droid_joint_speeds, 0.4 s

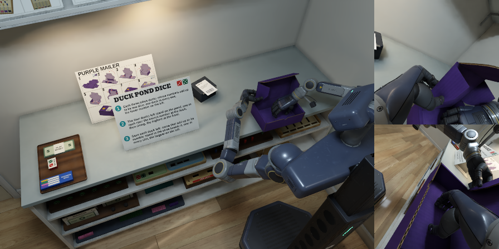R joints 47 84 -99 84 -66 53 120, 504 -129 17, 8 0 -100, 10 99 1, 50, tips 14 14 124, 21 80 125, 4 79 125, -13 80 121, -28 82 109. L joints 35 48 -65 80 88 -33 35, 598 -17 128, -3 -96 -26, -100 3 0, 16, tips 15 -23 125, 21 -54 126, 4 -54 125, -13 -53 122, -28 -55 110. Torso joints 483. Base. Camera -353 751 1290, 60 -22 -77, -35 -93 -1

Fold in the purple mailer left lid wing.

[0.00, 0.00, 0.00, 0.00, 0.00, 0.00, 0.00, 0.51, 0.000, 0.000, 0.000, 0.000, 0.000, 0.000, 0.000, 0.000, 0.000, 0.000, 0.000, 0.000, 0.000, 0.000, 0.000, -0.01, 0.00, -0.01, 0.01, -0.02, 0.01, 0.03, 1.00, 0.006, -0.067, -0.030, -0.003, 0.047, -0.022, 0.003, 0.028, -0.013, 0.005, 0.014, -0.009, 0.000, 0.005, 0.000, 0.000, 0.000, 0.000, 0.000]
